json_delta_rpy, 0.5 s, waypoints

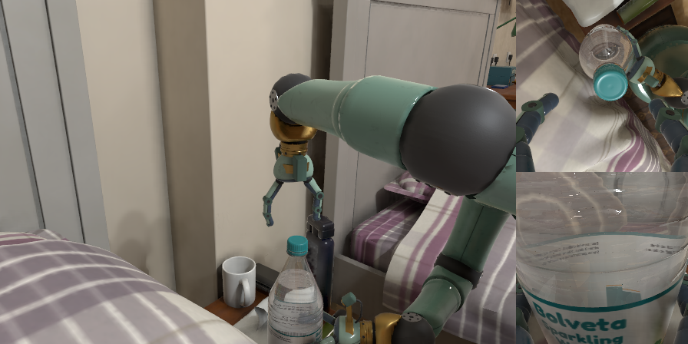R 416 -113 157, 96 -26 -9, -26 -97 1, 78, tips 0 -45 97, 0 44 97. L 430 -116 353, 0 0 -100, -98 -18 1, 60, tips 0 37 97, 0 -34 98. Camera 504 416 605, -4 -95 -32, -100 4 0

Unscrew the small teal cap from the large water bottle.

{"right": {"position": {"x": -0.2, "y": 0.7, "z": -0.6}, "rotation": {"roll": 0.4, "pitch": 0.1, "yaw": 0.0}, "grip": 0.76, "thumb": {"thumb_x": 0.0, "thumb_y": 45.9, "thumb_z": -4.6}, "index": {"index_x": 0.0, "index_y": -66.6, "index_z": -28.2}}, "left": {"position": {"x": -10.0, "y": 0.6, "z": -16.0}, "rotation": {"roll": 0.1, "pitch": -0.1, "yaw": -48.3}, "grip": 0.64, "thumb": {"thumb_x": 0.0, "thumb_y": -3.8, "thumb_z": -1.0}, "index": {"index_x": 0.0, "index_y": 1.1, "index_z": -0.9}}}
